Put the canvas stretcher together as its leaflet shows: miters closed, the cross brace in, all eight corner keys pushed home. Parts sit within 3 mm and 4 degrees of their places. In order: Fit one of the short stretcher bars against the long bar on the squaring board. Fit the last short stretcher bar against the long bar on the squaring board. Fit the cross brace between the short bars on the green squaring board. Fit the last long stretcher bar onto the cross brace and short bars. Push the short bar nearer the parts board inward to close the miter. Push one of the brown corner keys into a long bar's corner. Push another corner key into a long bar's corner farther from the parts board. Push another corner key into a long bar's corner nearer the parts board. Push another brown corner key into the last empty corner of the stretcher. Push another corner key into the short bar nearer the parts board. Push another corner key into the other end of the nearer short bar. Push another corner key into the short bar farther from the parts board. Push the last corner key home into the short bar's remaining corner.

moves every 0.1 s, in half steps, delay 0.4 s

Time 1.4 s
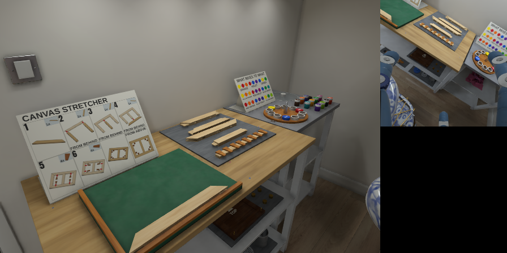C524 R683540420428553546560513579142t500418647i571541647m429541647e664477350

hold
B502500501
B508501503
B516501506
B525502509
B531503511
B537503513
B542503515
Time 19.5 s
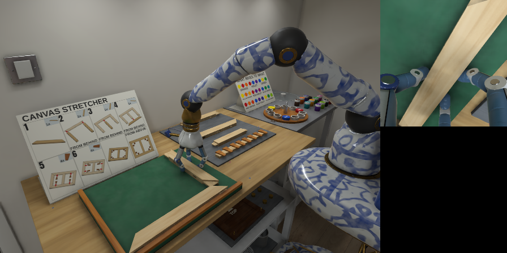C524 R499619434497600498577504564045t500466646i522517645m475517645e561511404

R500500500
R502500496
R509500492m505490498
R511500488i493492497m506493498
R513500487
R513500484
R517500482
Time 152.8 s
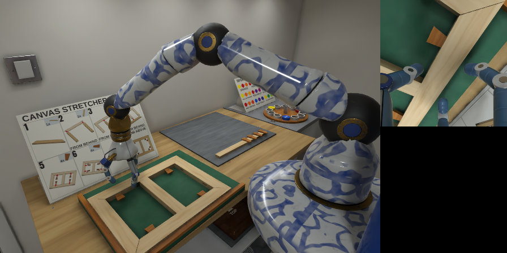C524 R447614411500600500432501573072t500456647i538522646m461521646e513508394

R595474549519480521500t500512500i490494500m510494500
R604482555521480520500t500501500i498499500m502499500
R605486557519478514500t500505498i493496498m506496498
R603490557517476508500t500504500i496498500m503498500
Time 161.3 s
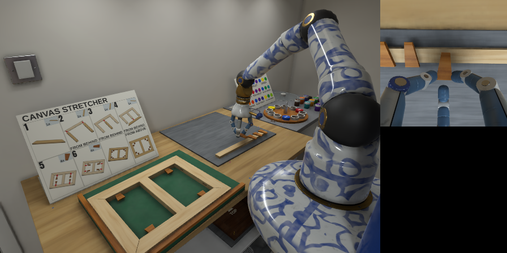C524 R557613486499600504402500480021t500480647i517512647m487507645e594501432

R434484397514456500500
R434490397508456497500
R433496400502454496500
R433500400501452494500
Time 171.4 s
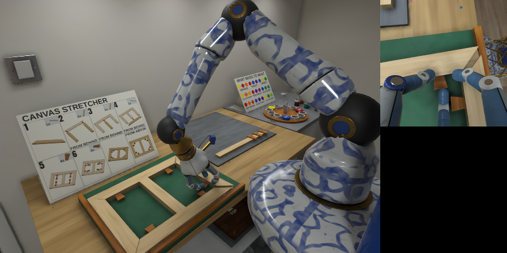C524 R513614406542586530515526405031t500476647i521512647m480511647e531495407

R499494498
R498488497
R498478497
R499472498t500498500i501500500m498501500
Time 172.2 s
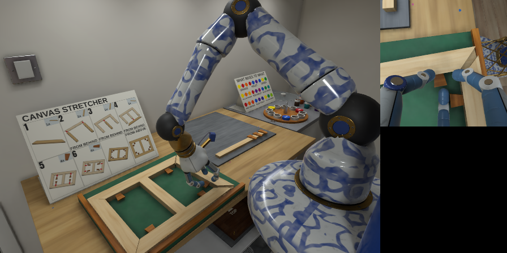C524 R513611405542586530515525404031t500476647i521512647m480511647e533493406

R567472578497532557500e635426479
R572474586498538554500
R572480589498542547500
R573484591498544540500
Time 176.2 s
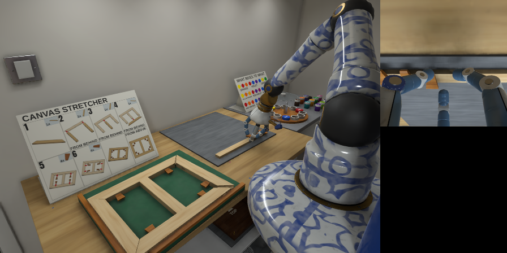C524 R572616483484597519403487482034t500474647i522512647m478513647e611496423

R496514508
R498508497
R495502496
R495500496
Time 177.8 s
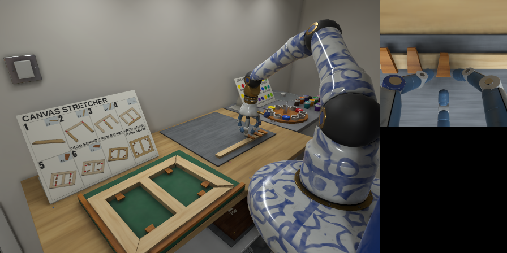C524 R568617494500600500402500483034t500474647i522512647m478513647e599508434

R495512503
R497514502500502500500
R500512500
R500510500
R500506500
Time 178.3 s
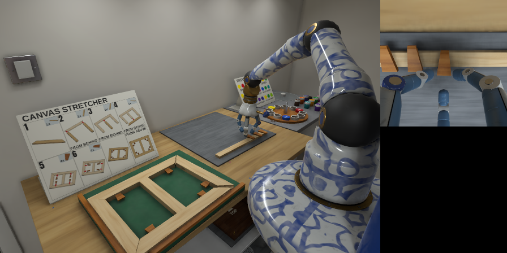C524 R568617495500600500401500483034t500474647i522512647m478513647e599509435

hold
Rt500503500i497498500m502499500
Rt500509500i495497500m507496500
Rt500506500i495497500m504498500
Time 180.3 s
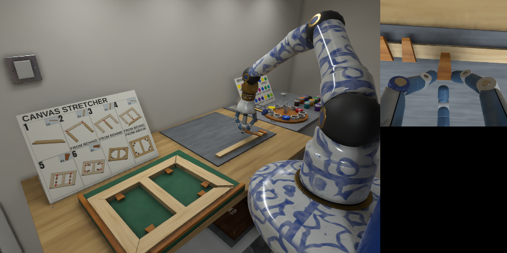C524 R562610491498600508403500474021t500480647i517512647m487507645e598502431

R423488417512440492500
R421492418511436491500
R421494421508436490500
R421498421505436489500e472496494
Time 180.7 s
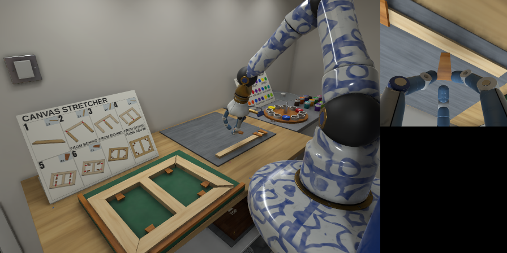C524 R546603475491596527421509439021t500480647i517512647m487507644e592484419

R423502421504434488500e474502501
R421504421504434488500e468508507
R422504422503438486500e467514512
R423508424500442486500e464524522
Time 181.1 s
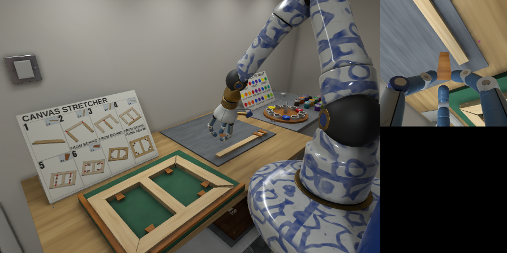C524 R528601457485595528459520411021t500480647i518511647m487507644e581477413

R422512427497444485500
R423516431492448481500
R423520431487452477500
R430526434483458478500
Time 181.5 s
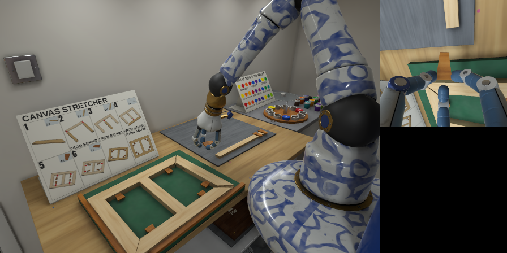C524 R511602440483596522508524403021t500480647i518511647m487507644e574479414

R437528441482464481500
R457528461487476487500
R479528480493488493500
R494516494
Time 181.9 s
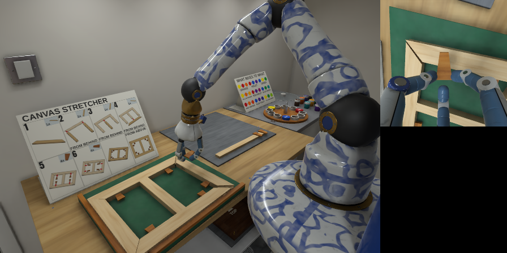C524 R494606425492599509547512412021t500480647i518511647m487507644e563488421

hold
hold
hold
R504514499502502499500
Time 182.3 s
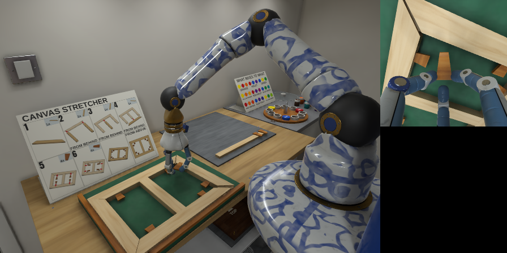C524 R487612417500600500560499420021t500480647i518511647m487507644e552500426

R508530497502502496500
R507530500501502497500
R505522504
R504512507
R503506508
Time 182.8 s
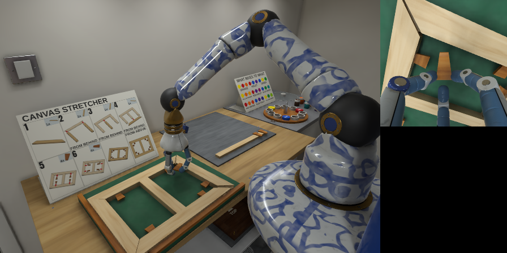C524 R487614417501600500560500420021t500480647i518511647m487507644e551501426

R502502506
R503500505
R502502503e503506505
R502502503e502508506
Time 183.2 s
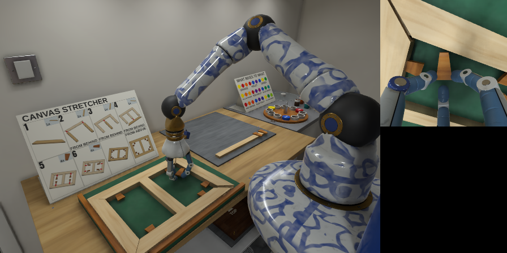C524 R488619418502600501559499419021t500480647i518511647m487507644e549504427

R502500506
R503498508
hold
hold
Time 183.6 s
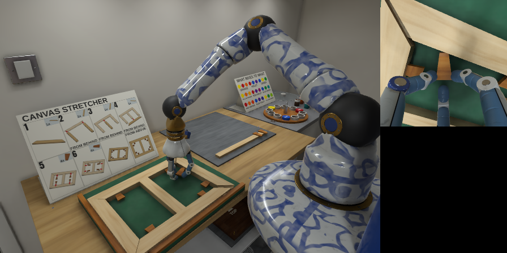C524 R489619419502600501559499419021t500480647i518511647m487507644e550504427

hold
R501498497497502499500
R499498496494504502500
R500498500495504503500
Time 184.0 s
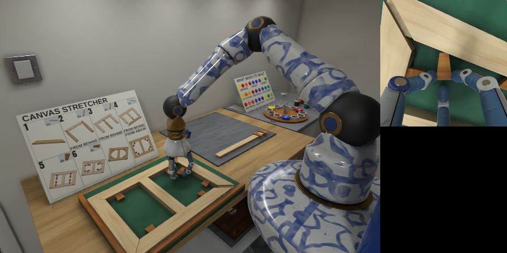C524 R489619420502600501559499419021t500480647i518511647m487507644e551505428

R502500503
R502500503
R502500503
R502500503
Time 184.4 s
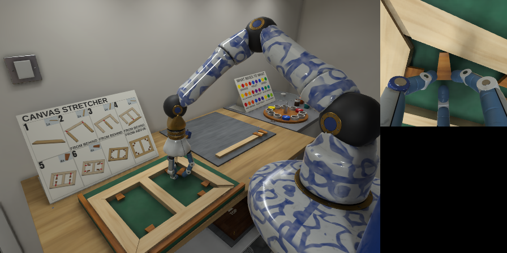C524 R489619419501600498558498418021t500480647i518511647m487507644e551505429

R501502504
R502502506
R503498505
R502498503
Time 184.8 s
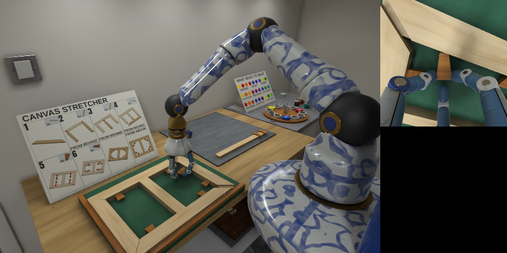C524 R490619420501600498557498418021t500480647i518511647m487507644e552505429

hold
hold
hold
R502498503
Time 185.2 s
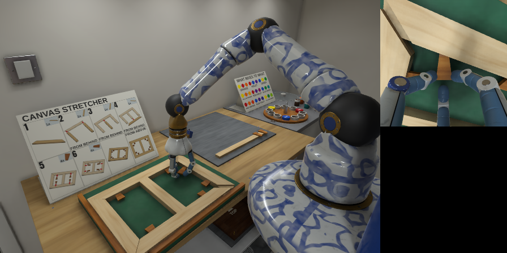C524 R490619421500600497557498418021t500480647i518511647m487507644e553505429

R504498507500502500500
R504498509
R504500509
R502500506
Rt500504499i497496499
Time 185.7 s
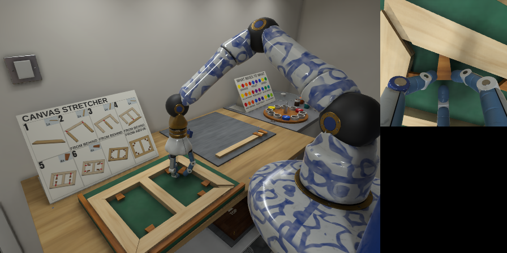C524 R490619421501600497557498418021t500480647i518511647m487507644e553505430

R500498500t500501500i499499500
R500496500t500499500i501500500
R502490499t500499500i501500500m499501500
R502486499503500498500t500498499i502500499m498501500
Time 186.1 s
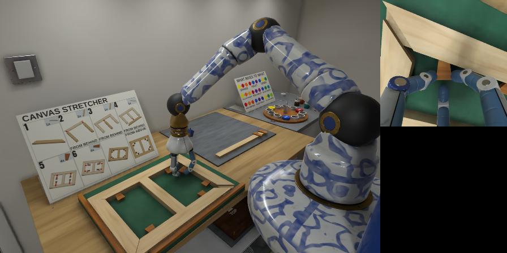C524 R491619423500600497556498417021t500480647i518511647m487507644e554505430

R501484497513504491500t500498499i502501499m497502500
R497486495524510486500t500498500m496502501
R498490497529512483500i501500500m496503501
R500492500531512482500m496502501
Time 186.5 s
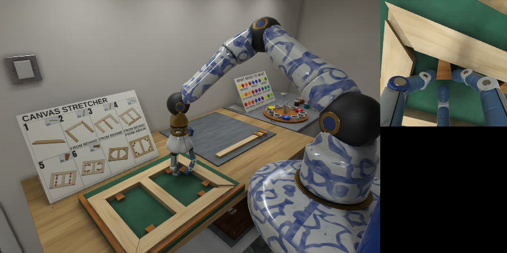C524 R491618423500600497556498417023t500479647i519512648m487507644e555505430

R501496502533512481500i499499500m497502501
R502500503533512481500e440508461
R502504503533512481500
R502506503531512482500m499501501
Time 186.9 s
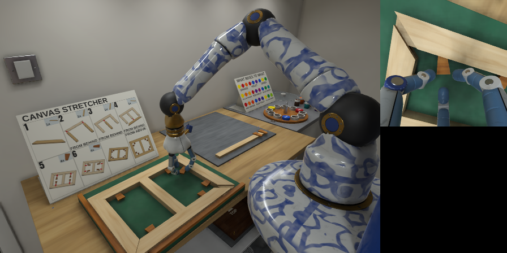C524 R491615423510599513552506415029t500477647i521512647m483509645e546499423

R501504502519508489500
hold
hold
hold
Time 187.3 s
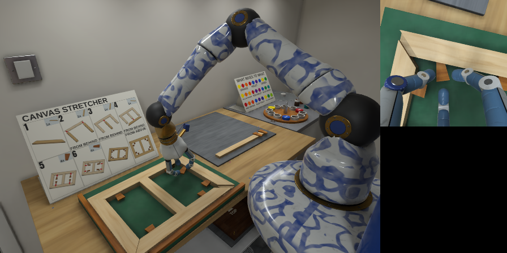C524 R492615425525591534546520413030t500476647i520512647m481511646e533500414

R498504501
R499506506
R501508504
R502506503
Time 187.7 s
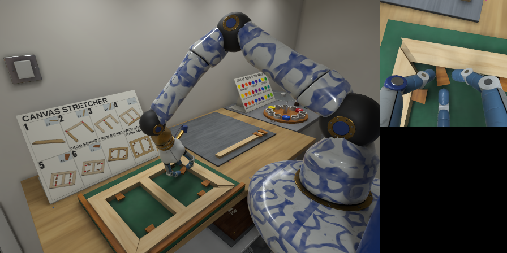C524 R492615426530586541544526414031t500476647i520512647m480512647e529502411

R502500506
R501494509
R499494510
R498496511
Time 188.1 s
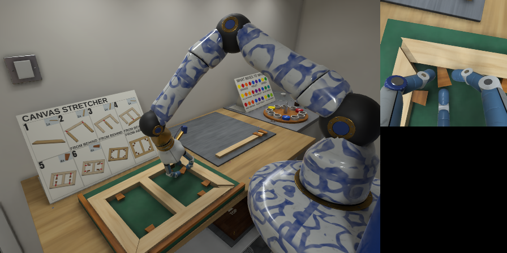C524 R492616426530586541544526414031t500476647i520511647m480512647e529503411

R499498513
R501498512
R501496509
R501496509
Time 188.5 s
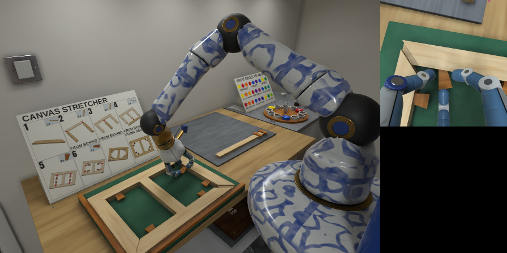C524 R492615428530586541544526414031t500476647i520511647m480512647e529503412

R502498506
hold
hold
R500500500
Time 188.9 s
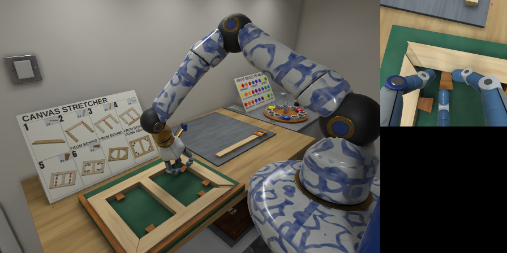C524 R492615430530586541544525414031t500476647i520511647m480512647e530503412

R500500500502502499500
R498502494510504493500
R499504488516504487500
R499504491512502489500
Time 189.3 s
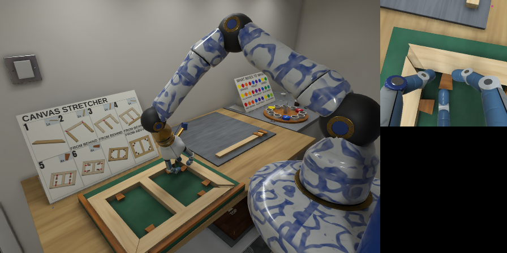C524 R492615431530586541544525414031t500476647i520511647m480512647e530503413

R502504499
R504502502
R505498504
R505496504
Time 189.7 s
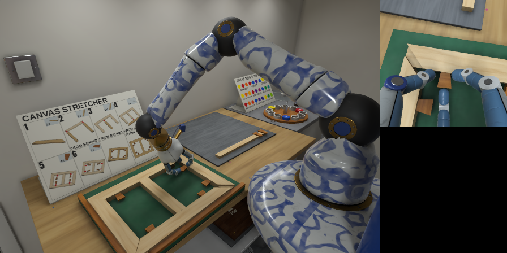C524 R492615430536581546544529415031t500476647i520511647m480512647e526505410

R504496502
hold
hold
hold
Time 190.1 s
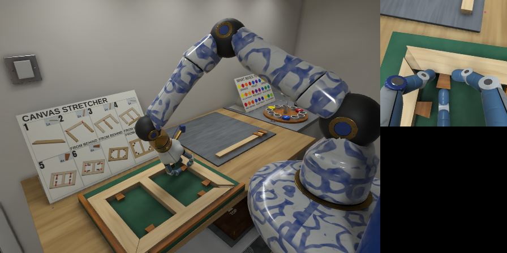C524 R493615430537580547544530415031t500476647i520511647m480512647e525505409

R497500499
R493502497500502500500
hold
R501504502
R503500505
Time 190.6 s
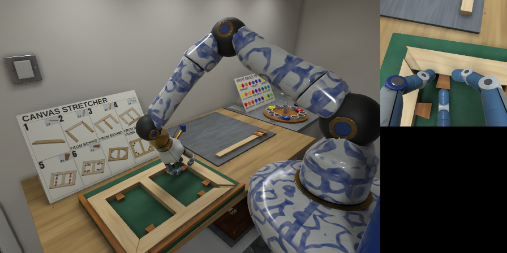C524 R493615430537580547544530415031t500476647i520511647m480512647e525505409

R504496507
hold
hold
hold
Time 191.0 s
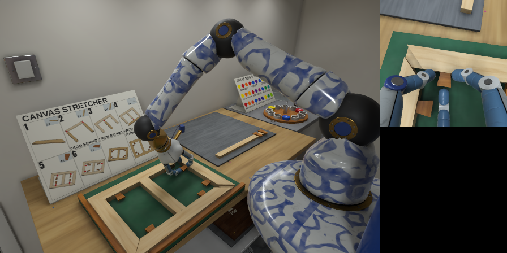C524 R492615430537580547543530415031t500476647i520511647m480512647e525506409

hold
R498500497
R497500495
R498502497
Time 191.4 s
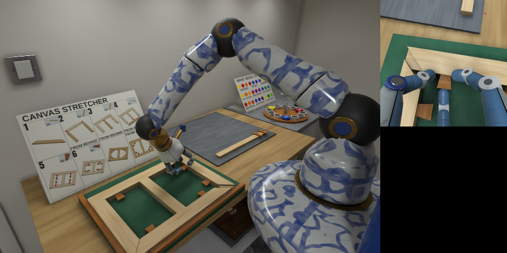C524 R493615431537580547543530415031t500476647i520511647m480512647e525505410

R501502502
R503500505
R506496506
hold
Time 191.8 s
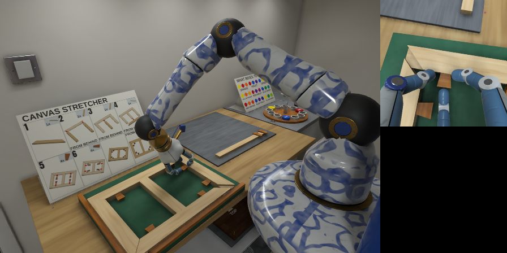C524 R492615431537580547543530415031t500476647i520511647m480512647e525505409

hold
hold
hold
R499498503e503504508
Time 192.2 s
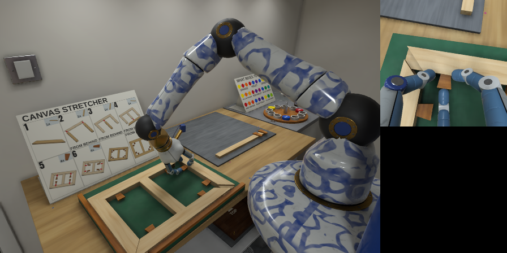C524 R493615431537580547543530415031t500476647i520511647m480512647e525505410

hold
R499500503
R499500503
R499500503
